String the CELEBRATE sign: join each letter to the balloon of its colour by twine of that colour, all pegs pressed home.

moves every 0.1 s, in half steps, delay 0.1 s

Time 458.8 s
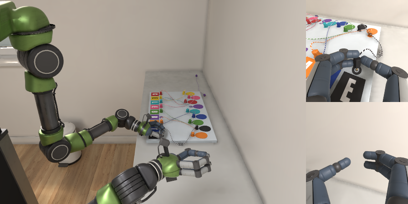C529 R536610369598482509502464407025t500479630i512521631m488521630e406651329 L511678489589535530529506405006t500515628i512496630m488487630e393651431

L504514502
hold
L500504500
hold
hold
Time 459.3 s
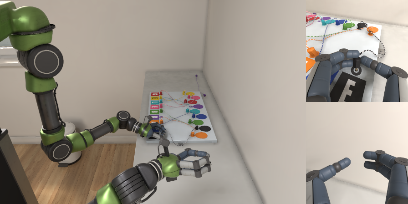C529 R536610369598482509502464407025t500479630i512521631m488521630e406651329 L512680490589535529529506405006t500515628i512496630m488487631e394651432

L492500497
L486500495
L482500494
L483502492
L484504495
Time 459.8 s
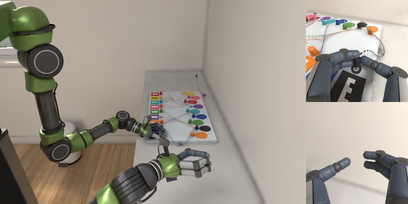C529 R536610369598482509502464407025t500478630i512521631m488521630e406651329 L510680489589535529529506405006t500514628i512497629m488487631e393651430

L488506495
L492508497
L494510497
L494512497
hold
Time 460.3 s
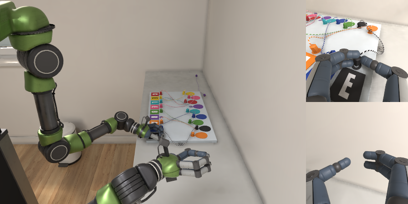C529 R536610369598482509502464407025t500479630i512521631m488521630e406651329 L509680489589534530529506405006t500515628i512497629m488487631e392651430

L496510498
hold
hold
L498504498
L498500498t500499500i500497501m500501499
